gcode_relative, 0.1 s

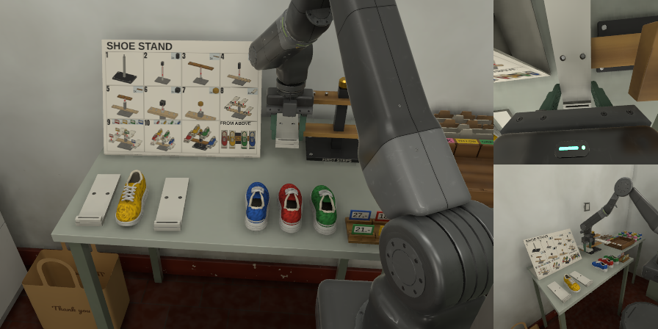R 624 177 83, 0 0 -100, -1 -100 0, 58. Base. Camera -324 223 687, 80 5 -60, 6 -100 0

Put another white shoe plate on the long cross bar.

G91 G1 X0.0 Y0.0 Z0.0 A0.0 B0.0 C0.0 S67.0
